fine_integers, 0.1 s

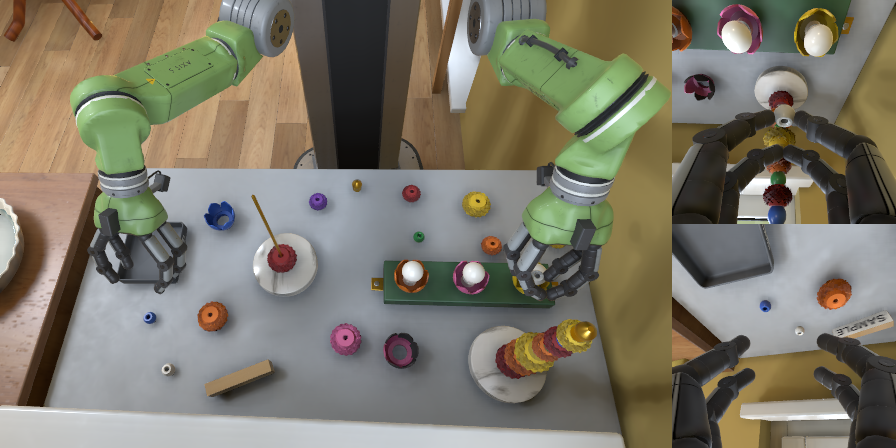R 435 -431 140, 52 -21 -83, 38 93 0, 62, tips 18 -39 146, 18 39 146, -18 38 146, -18 -38 146. L 568 139 186, 44 -8 -90, 19 98 0, 16, tips 18 16 146, 18 -16 147, -18 -7 143, -18 7 144. Base. Camera 697 -135 753, -43 2 -90, 16 99 -5
43487,-43112,14027,4891,25081,-1510,6229,1838,-3923,14644,1842,3906,14604,-1842,3813,14613,-1842,-3813,14613,56786,13888,18644,2548,26711,-553,1551,1841,1571,14648,1842,-1580,14652,-1842,-716,14349,-1842,679,14361,0,0,0

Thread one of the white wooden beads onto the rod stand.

43458,-43102,14055,4890,25082,-1511,6227,1838,-3916,14647,1842,3897,14599,-1842,3843,14616,-1842,-3842,14616,54421,8893,21147,3185,27224,-665,57,1842,799,14359,1842,-527,14266,-1842,-556,14295,-1842,444,14319,15,4,2
